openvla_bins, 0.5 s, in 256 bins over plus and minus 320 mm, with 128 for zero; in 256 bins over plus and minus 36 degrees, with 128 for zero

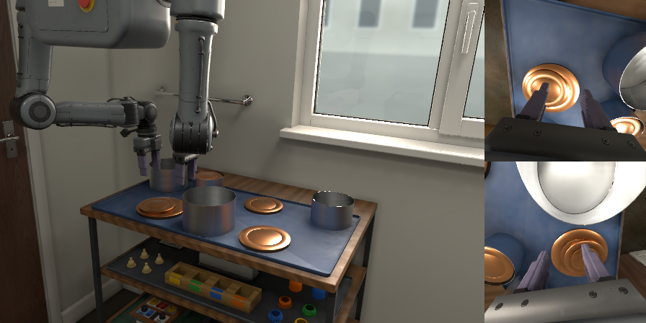R -191 56 1335, -9 94 31, -45 24 -86, 56. L -325 30 1400, 3 96 27, 46 -25 85, 56. Base. Camera 576, 3 -96 -29

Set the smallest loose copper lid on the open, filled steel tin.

116 149 121 128 128 128 152 115 149 121 127 127 127 152 128 128 128
